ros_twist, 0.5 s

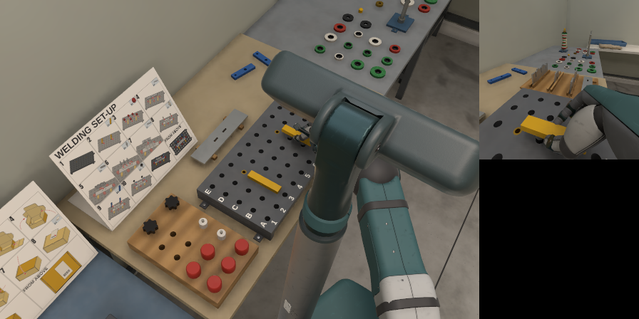R 455 672 910, -19 59 -78, 96 29 -2, 9, tips 16 30 124, 15 63 125, 7 45 63. Base. Camera -281 36 2050, 37 47 -80, 79 -61 0

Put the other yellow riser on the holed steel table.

twist: {linear: {x: -0.002, y: -0.001, z: -0.019}, angular: {x: 0.00, y: -0.05, z: 0.04}}
gripper: {position: 0.000}
thumb: {thumb_x: 0.000, thumb_y: 0.000, thumb_z: 0.000}
index: {index_x: 0.000, index_y: 0.000, index_z: 0.000}
middle: {middle_x: 0.000, middle_y: 0.000, middle_z: 0.000}
cmd_vel: {linear: {x: 0.000, y: 0.000}, angular: {z: 0.000}}
